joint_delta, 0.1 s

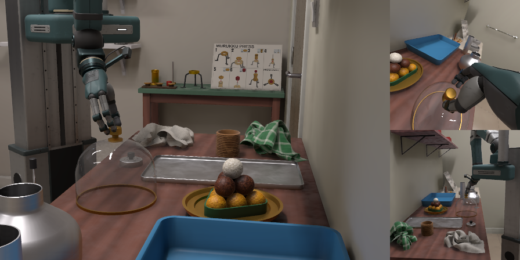R joints 24 51 139 -52 34, 445 -134 186, 29 24 -93, 64 -77 0, 47, tips 15 16 124, 22 78 125, 4 78 125. Torso joints 953. Camera 1352 -769 419, -69 69 -22, 70 71 1

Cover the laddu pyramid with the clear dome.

R500522489489500501t500500500i500500500m500499500
